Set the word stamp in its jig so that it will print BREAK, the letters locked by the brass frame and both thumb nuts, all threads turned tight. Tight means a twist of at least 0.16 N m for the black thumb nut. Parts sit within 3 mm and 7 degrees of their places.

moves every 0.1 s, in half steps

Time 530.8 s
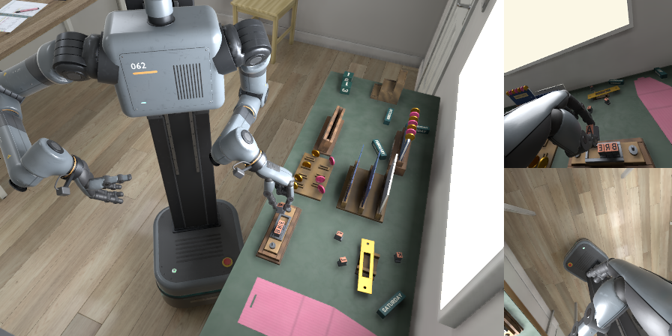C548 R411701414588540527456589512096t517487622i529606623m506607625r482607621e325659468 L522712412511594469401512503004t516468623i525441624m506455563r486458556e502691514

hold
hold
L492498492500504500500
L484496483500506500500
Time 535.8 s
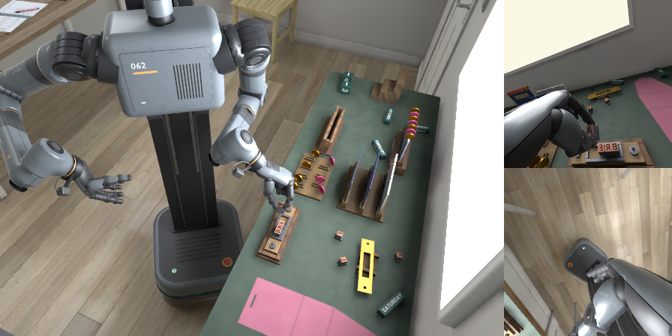C548 R411701414588540527456589512096t517487622i529606623m506607625r482607621e325659468 L521712411511594469401513503004t516468623i525441624m506455563r486458556e501691514

L481498478500508502500
L483502479500508500500
L489504488
hold
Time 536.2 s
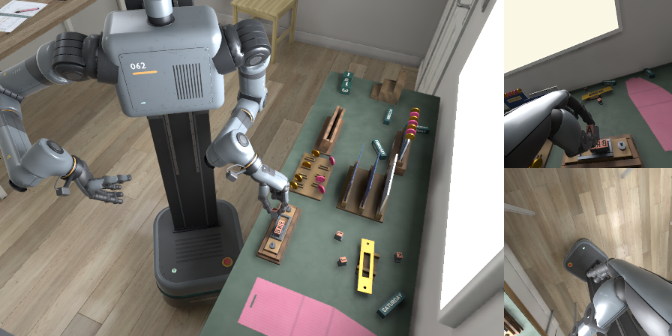C548 R411701414588540527456589512096t517487622i529606623m506607625r482607621e325659468 L518712407509594468401512508004t516468623i525441624m506455563r486458556e501693510

hold
hold
B500500502
B500500512
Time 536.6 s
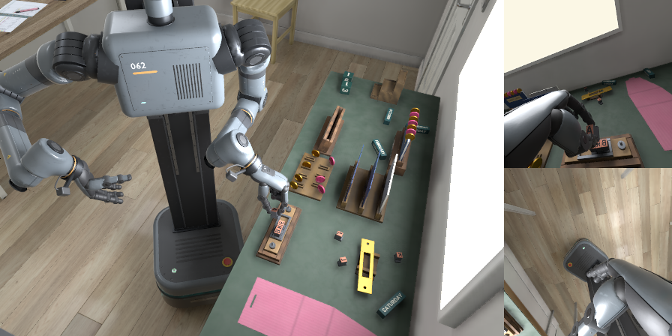C548 R411701414588540527456589512096t517487622i529606623m506607625r482607621e325659468 L518712408509594468401512507004t516468623i525441624m506455563r486458556e501693510

B500500529
R502500500 B500500546
L502500502 B500500552
B500500547
